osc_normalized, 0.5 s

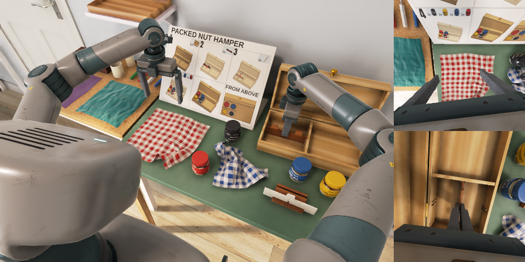R 732 -235 822, 0 0 -100, -100 8 0, 4. L 683 235 927, 0 0 -100, 0 -100 0, 128. Base. Camera 28 -169 1569, 61 26 -75, 33 -94 -5

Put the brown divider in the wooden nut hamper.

[0.001, 0.000, -0.005, 0.000, 0.000, 0.000, 0.61, 0.000, 0.000, 0.000, 0.000, 0.000, 0.000, -1.00, 0.000, 0.000, 0.000]
